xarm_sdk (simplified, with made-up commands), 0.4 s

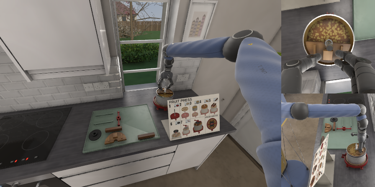R 981 -249 1094, 0 1 -100, 2 100 1, 40, tips 0 -32 177, 15 30 178, -15 30 178. Base. Camera 148 -7 1623, 81 -1 -58, -1 -100 0
arm.set_servo_cartesian([981.5, -248.8, 1094.3, 179.3, 0.2, 178.7])
arm.set_gripper_position(223)
arm.move_thumb(0.0, -32.1, 176.5)
arm.move_index(15.2, 30.5, 177.9)
arm.move_middle(-15.2, 30.3, 178.1)
base.move(0.0, 0.0, 0.0)

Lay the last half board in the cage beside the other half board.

arm.set_servo_cartesian([973.7, -180.4, 1115.4, 179.1, 0.1, 181.0])
arm.set_gripper_position(224)
arm.move_thumb(0.0, -31.8, 176.5)
arm.move_index(15.2, 30.6, 177.8)
arm.move_middle(-15.2, 30.4, 178.0)
